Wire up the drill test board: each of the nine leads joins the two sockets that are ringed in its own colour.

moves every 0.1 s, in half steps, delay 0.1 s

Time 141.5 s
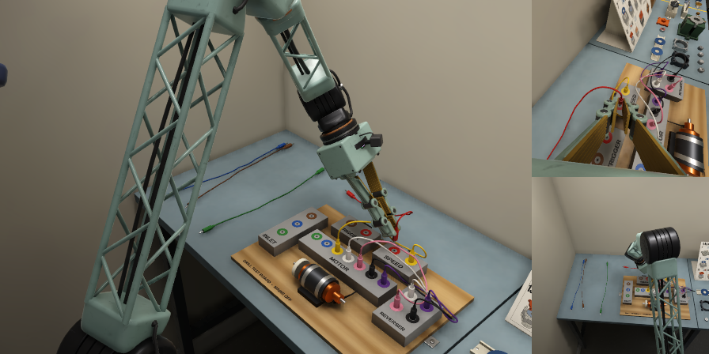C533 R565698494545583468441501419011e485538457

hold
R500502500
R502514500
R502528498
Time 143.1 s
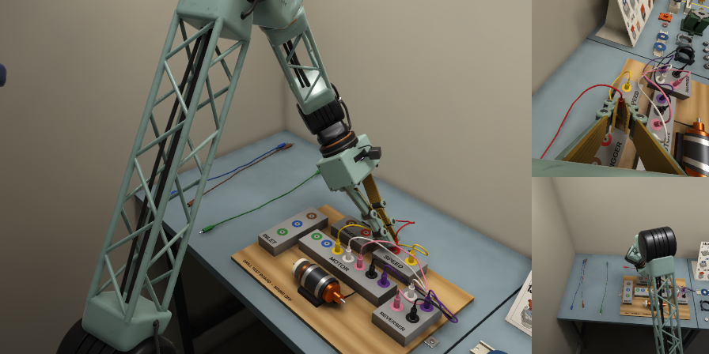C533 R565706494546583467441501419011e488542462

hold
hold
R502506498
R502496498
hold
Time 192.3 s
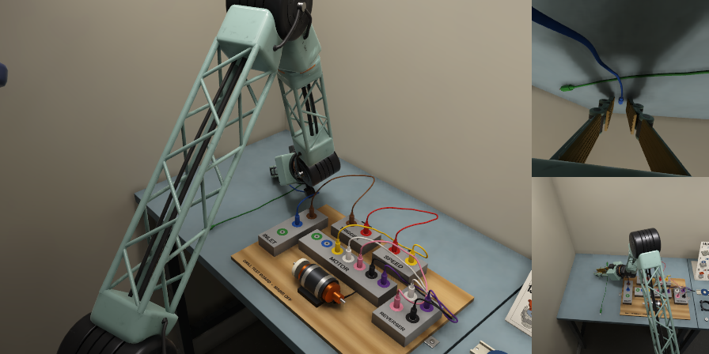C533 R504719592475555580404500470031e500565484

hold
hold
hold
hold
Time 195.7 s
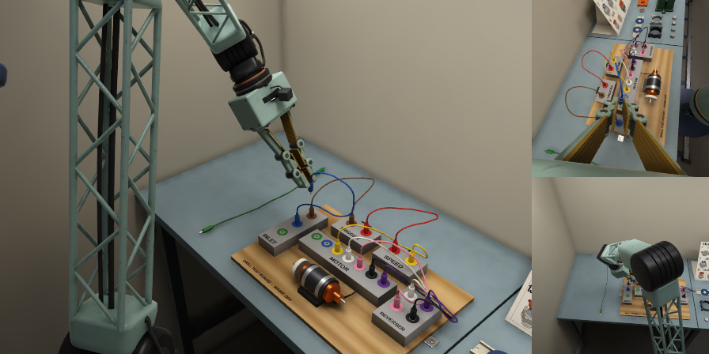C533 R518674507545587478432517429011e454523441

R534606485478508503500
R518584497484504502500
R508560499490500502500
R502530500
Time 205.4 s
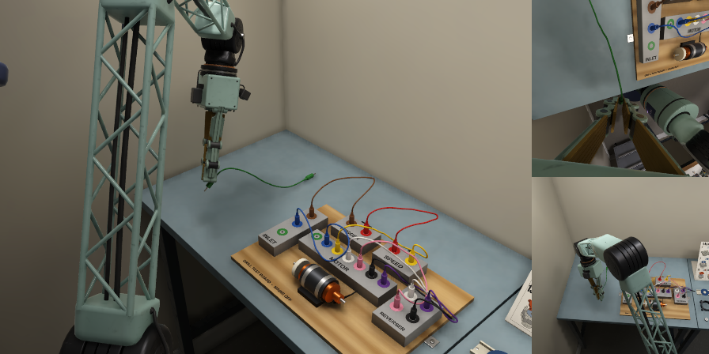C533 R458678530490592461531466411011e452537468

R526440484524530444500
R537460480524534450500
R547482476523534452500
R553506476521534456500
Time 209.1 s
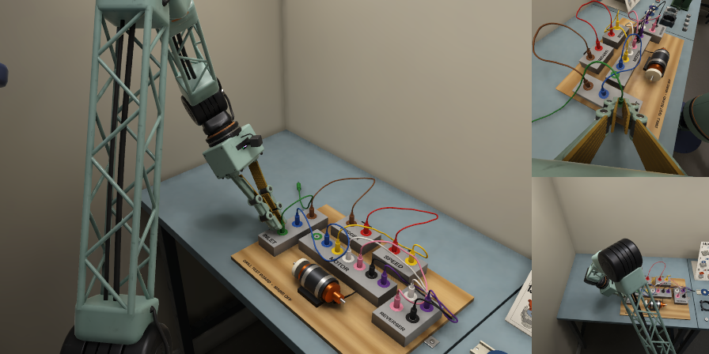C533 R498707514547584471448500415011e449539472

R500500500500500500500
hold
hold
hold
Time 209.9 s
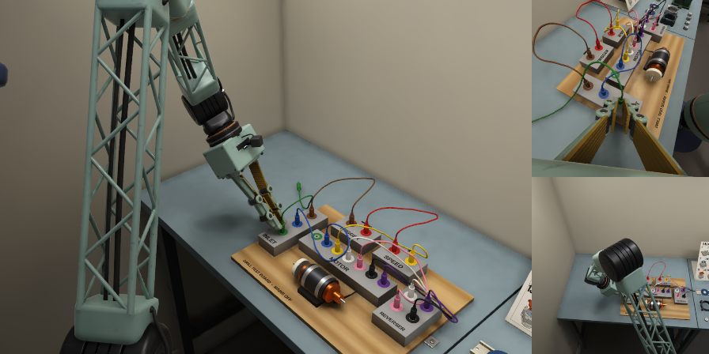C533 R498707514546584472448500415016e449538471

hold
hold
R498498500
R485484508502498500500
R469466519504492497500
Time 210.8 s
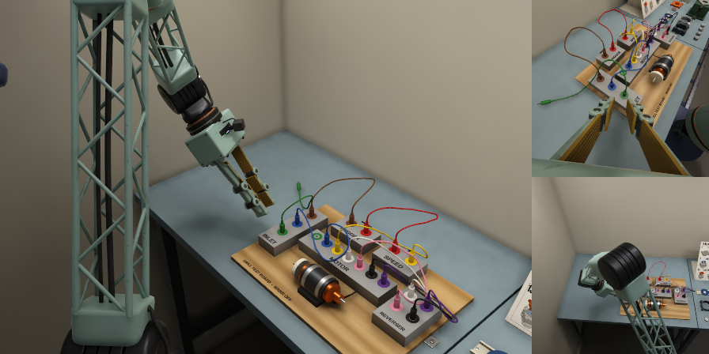C533 R489695520552583483467502406031e442533463

R483464519479428495500
R489468518478428491500
R493472519476428490500
R497474519474430490500
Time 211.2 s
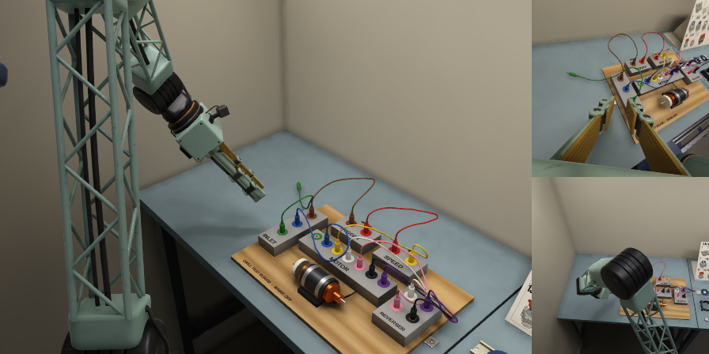C533 R486688524560580501519487403030e436527452

R501476522474432488500
R505478521472432486500
R510482523471432482500
R512488522469432483500
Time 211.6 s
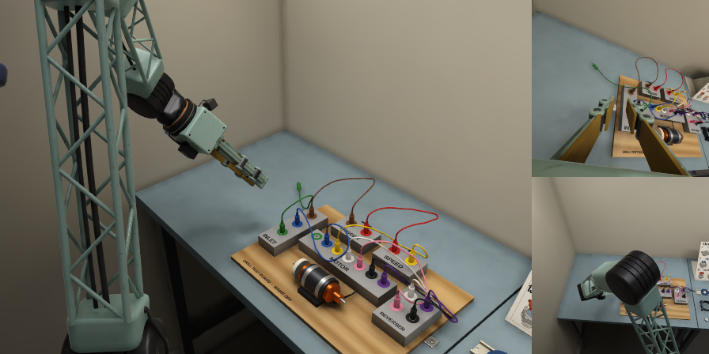C533 R486683529563576516561465428031e435524445

R514492524469434481500
R516494524468434479500
R516498524466436479500
R518498522466436477500
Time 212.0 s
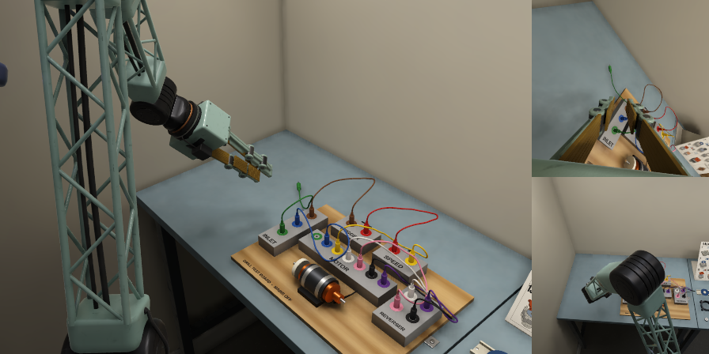C533 R489682534562573529578443475031e436523442

R518502524466436475500
R516504524466438475500
R516508526466438475500
R518508524466438475500
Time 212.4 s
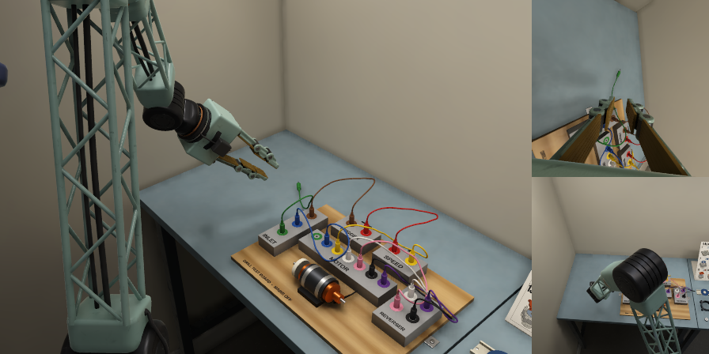C533 R493682539559571538567430526031e439523442

R516510524467438473500
R516510524467438473500
R514514524467438471500
R514514524467438471500
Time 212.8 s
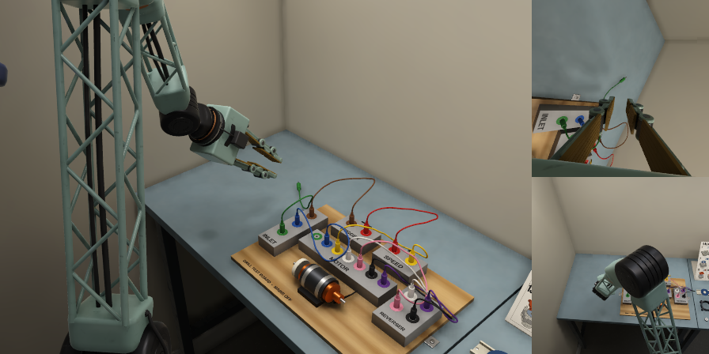C533 R496684544554571545531433568031e443524444

R512518526467438471500
R512518526467440471500
R510520527469438468500
R508522527469438468500
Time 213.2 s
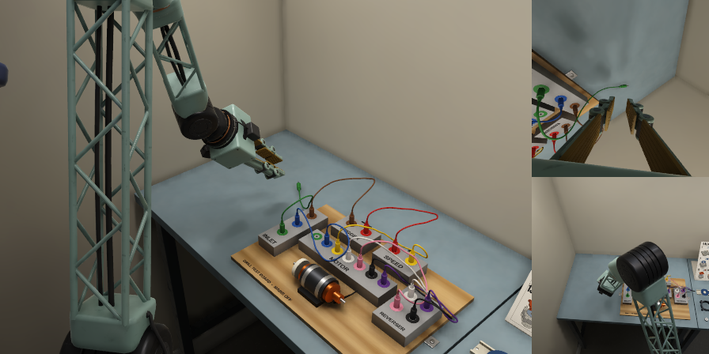C533 R499688550548572550482452586031e448525447

R508528527471438470500
R507532529471438470500
R506534527471442472500
R504538526474446474500
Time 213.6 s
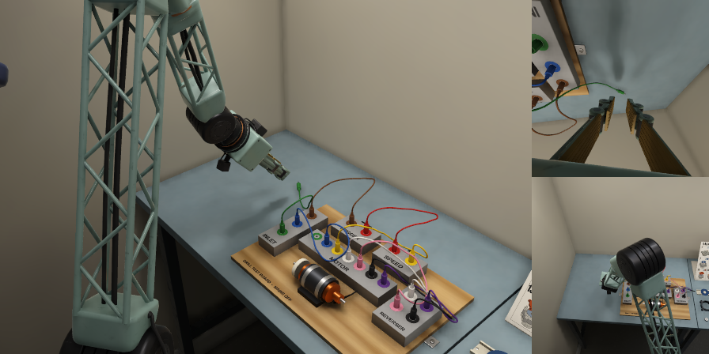C533 R501694555541574554437480575030e453528453

R503538520479456479500
R502532512486470486500
R501518504493484493500
hold
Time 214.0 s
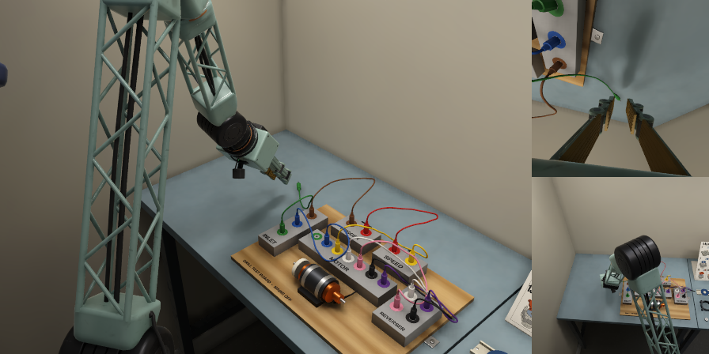C533 R501702559536577553417500556031e457532460

hold
R500500500
hold
hold
R503502504503514506500
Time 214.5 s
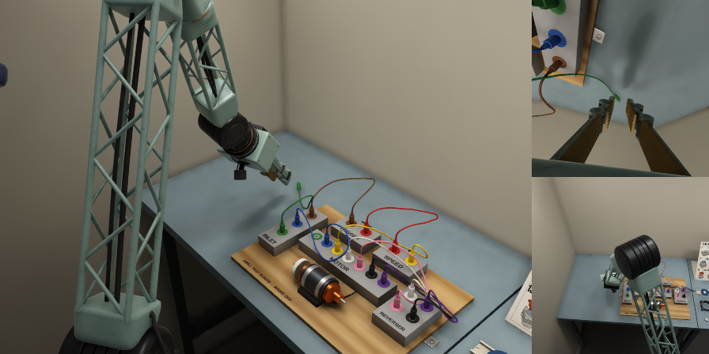C533 R502702559535576554416500555031e457533460

R505504507506528511500
R506504511511540517500
R505504509513548518500
R505504509513552520500
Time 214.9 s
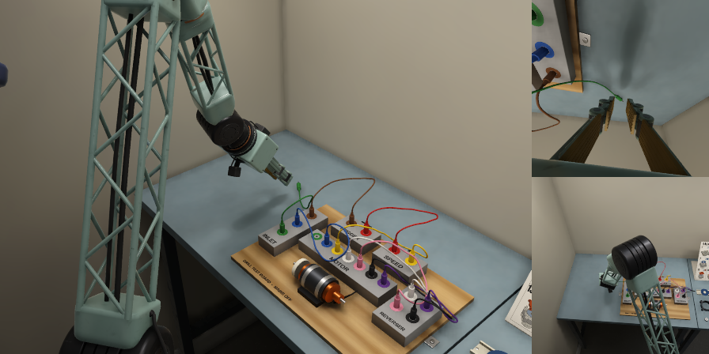C533 R503703560540577550431489571031e456534462

R504504510513552520500
R505502509515552520500
R503502508515550520500
R503502508515550520500
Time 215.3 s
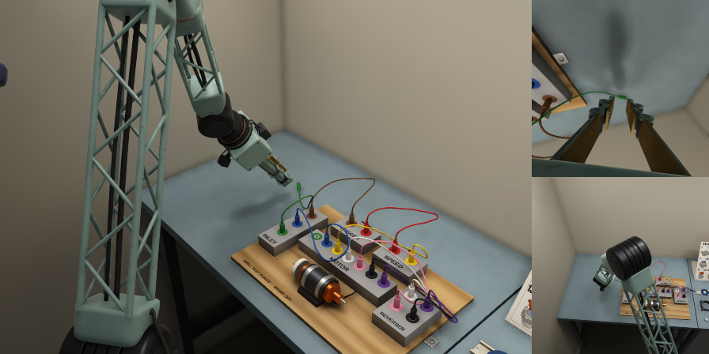C533 R504703562545579542465472589031e454536466

R505502507513550520500
R505502507513550520500
R505502507514552522500
R505502505516552522500
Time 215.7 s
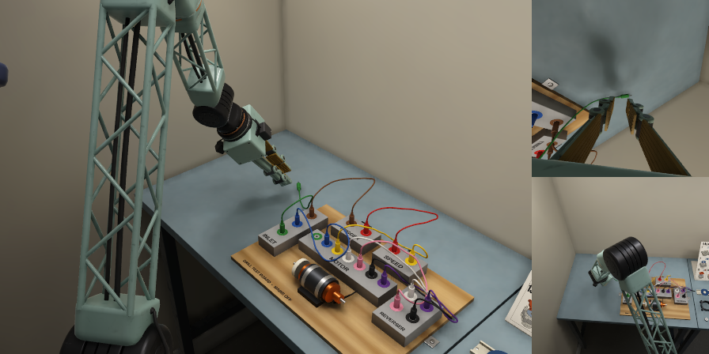C533 R505704564547582533504460592031e453537469

R505502507516550522500
R505502505516550522500
R505500505514550522500
R507500505514550524500
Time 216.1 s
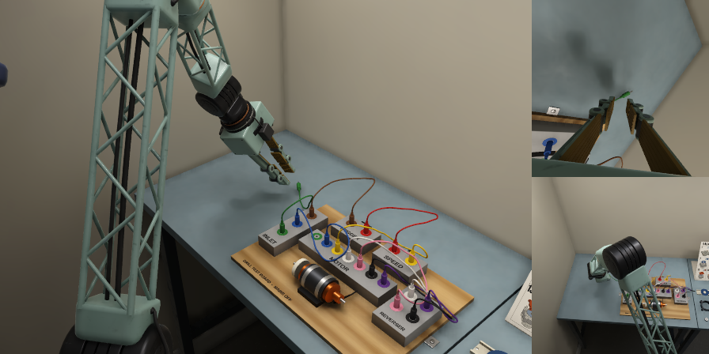C533 R505704565544586525544454578031e454539471

R507502505514548524500
R507502505514548524500
R505502505514548526500
R507500505514548526500
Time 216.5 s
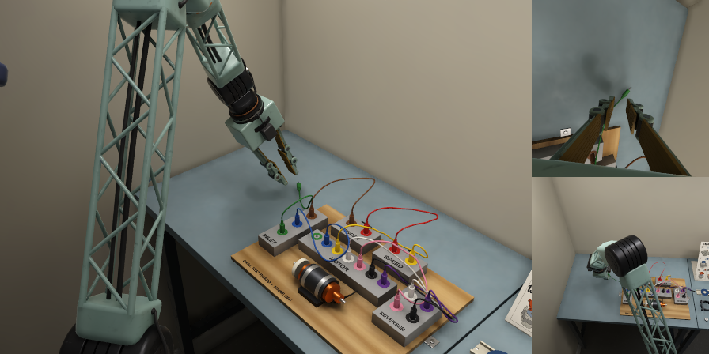C533 R507705566537591519575458551031e457540472

R507500505512548526500
R507502503512548526500
R509502503512548526500
R507502503513548528500
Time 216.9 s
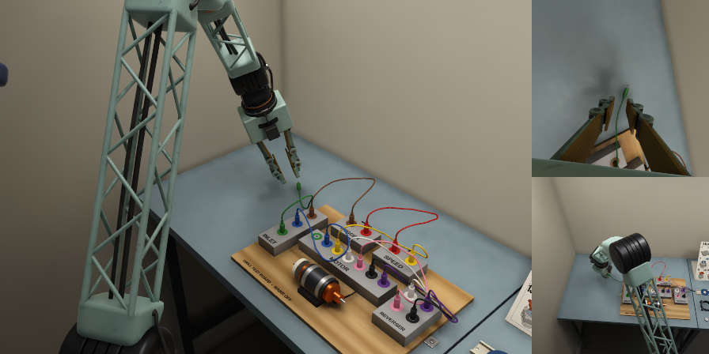C533 R508705567526595517594471516031e462541472

R507502505513548528500
R507502503511548529500
R508502501511548531500
R508502501511548531500
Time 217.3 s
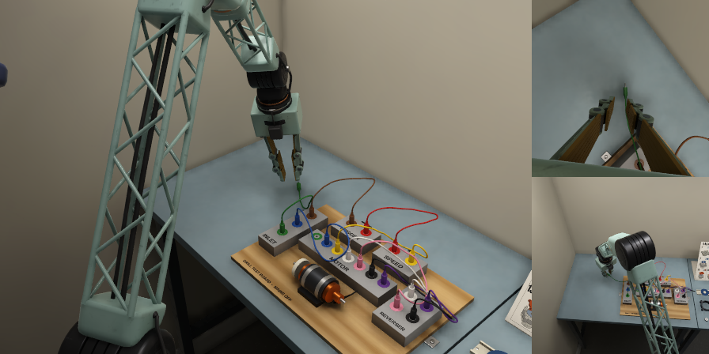C533 R509705568513598518597491480031e468542472

R508502501511548531500
R506504501509548531500
R506504501509546531500
R506504501509546531500
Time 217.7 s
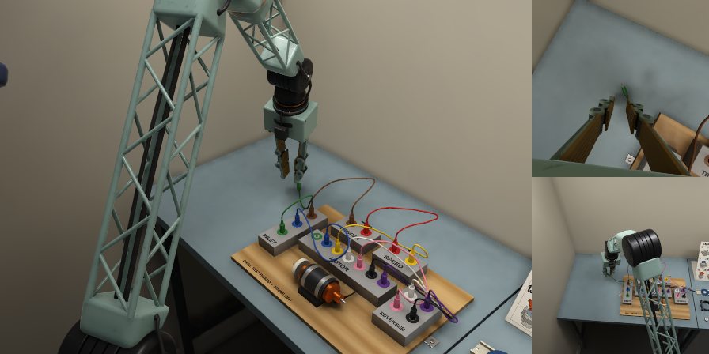C533 R511706568499597523583513447031e475543470

R508504501507546531500
R508504501507546533500
R506504501507546533500
R506504499507548533500
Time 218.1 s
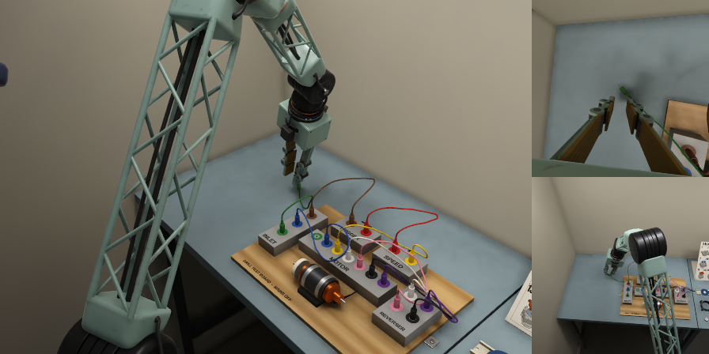C533 R512706568486594530555533423031e482544468

R506506499507548533500
R506504499507546533500
R504504499505546534500
R504504501505546534500
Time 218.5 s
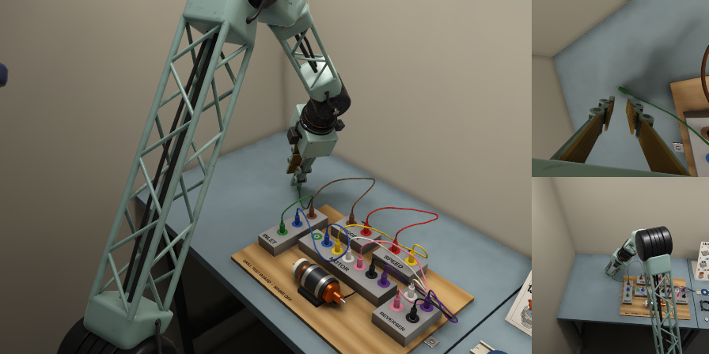C533 R513707568477588541517545412031e489545466

R504506499505546532500
R504506499505546532500
R504506499505546534500
R504506499505546534500
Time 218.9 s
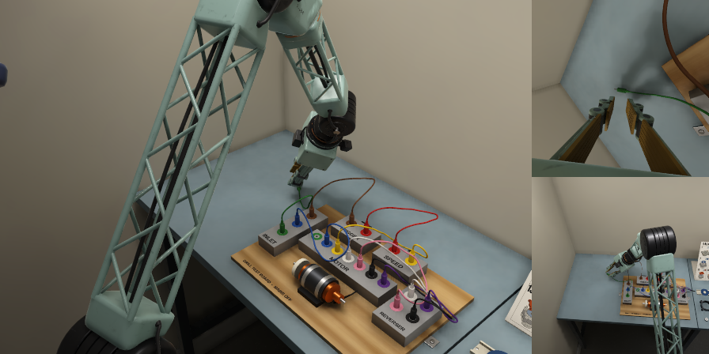C533 R514709568473581552475547415031e494546465

R502506500503546532500
R502506502503548532500
R502506502503544530500
R502504500503528518500
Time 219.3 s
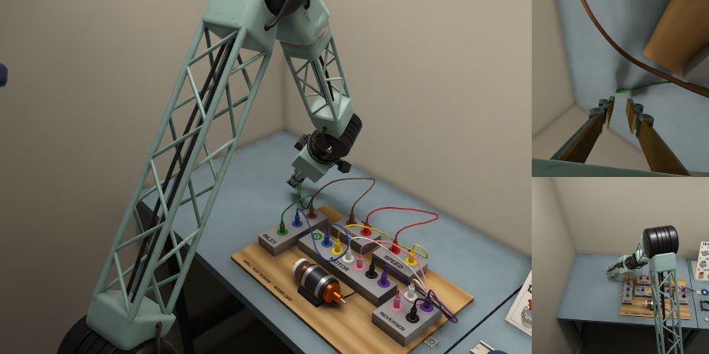C533 R515710568475573563438538432031e498548464

R500500500501510506500
hold
hold
R500504500500518512500
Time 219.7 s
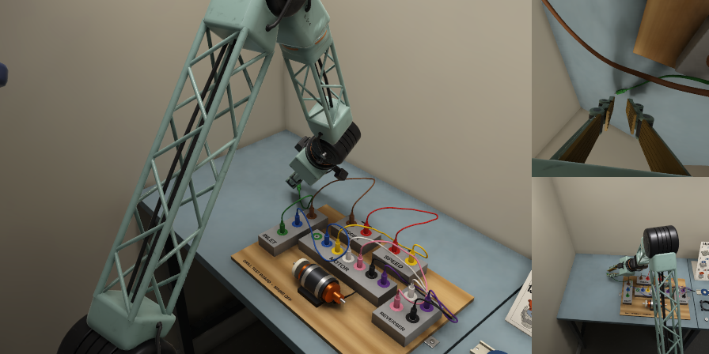C533 R515710568477571566431535437031e498548464

R500506502502538526500
R500508502503548530500
R500508502503550530500
R500510502502550528500
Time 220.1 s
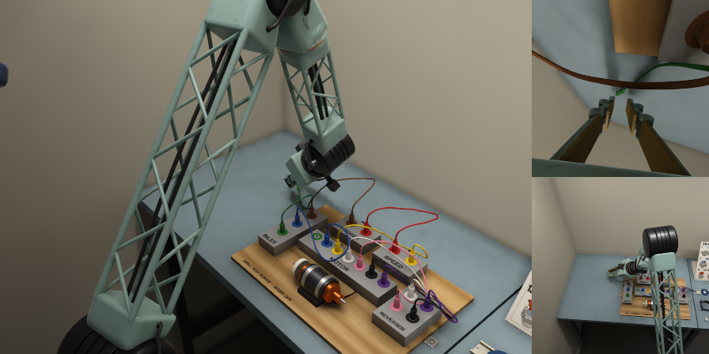C533 R515711569483567572412522459031e498549465

R501512504502550528500
R501514508502546524500
R504520510501540520500
R506528509500524512500
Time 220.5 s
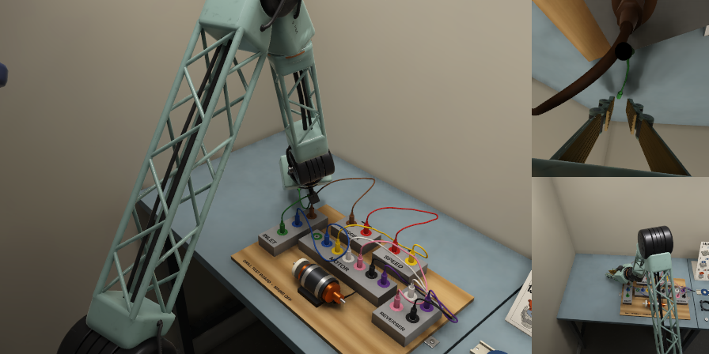C533 R515714570496564577400504492031e495549469

R505530509
R503520508
hold
hold
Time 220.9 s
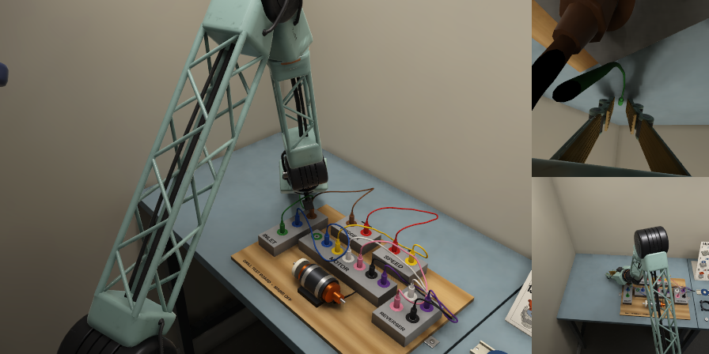C533 R516719571499564577400500499031e496553474

hold
hold
R500500500500500500469
hold
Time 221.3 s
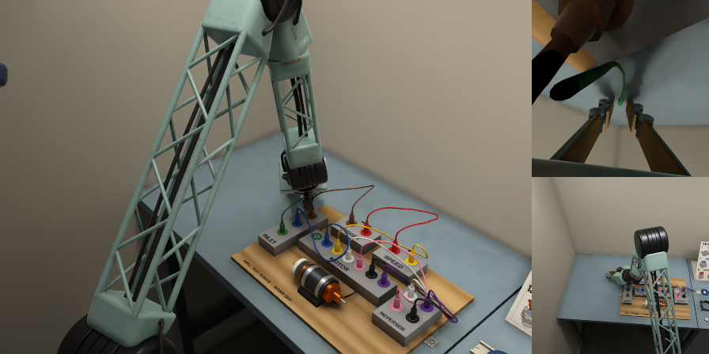C533 R516719571499564577400500499031e496553474

hold
hold
hold
hold
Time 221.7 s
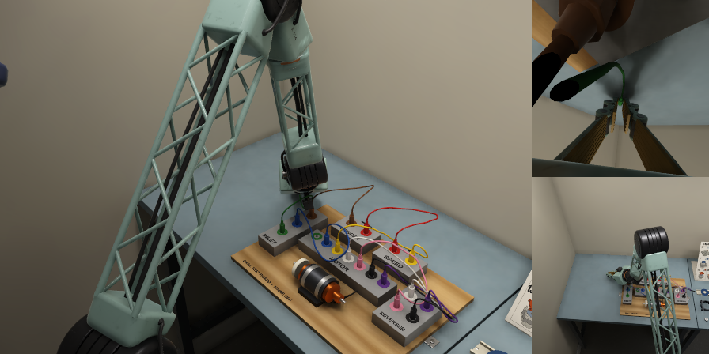C533 R516719571499564577400500499012e496553474

hold
hold
R497476496502500498500
R496448490504500499500
R491418471505496503500
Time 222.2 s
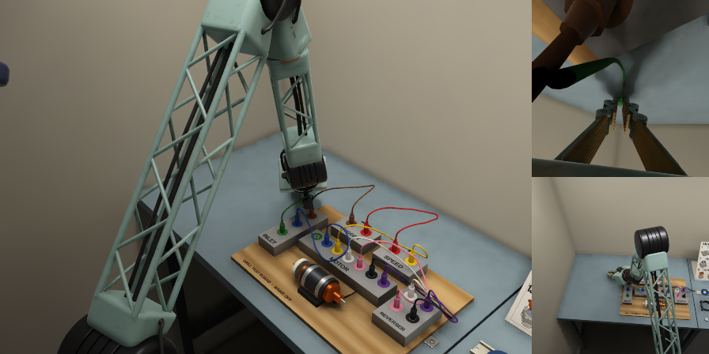C533 R516716571500563578400501499011e495552473

R491412453506490511500
R489420441505484517500
R491440441501480522500
R492454447495476521500
